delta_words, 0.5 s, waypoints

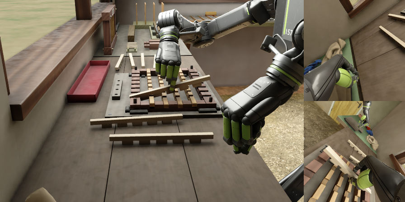R 58 322 959, -9 99 -10, 2 -10 -99, 2, tips 14 34 124, 17 58 126, 7 45 63, -10 43 56, -22 42 51. L 158 293 522, 1 100 1, 98 -1 21, 0, tips 14 -38 123, 19 -49 125, 6 -44 68, -10 -41 60, -21 -40 55. Base. Camera 378, 0 36 93, 100 1 0

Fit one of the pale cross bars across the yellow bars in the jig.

R right 5 down 6 away 1 tipnear 1 tipleft 9 close 2t504513496i502486495m500500501r500500500l500500500 L right 0t501496499i500497500m500500500r500500500l500500500 B500500500
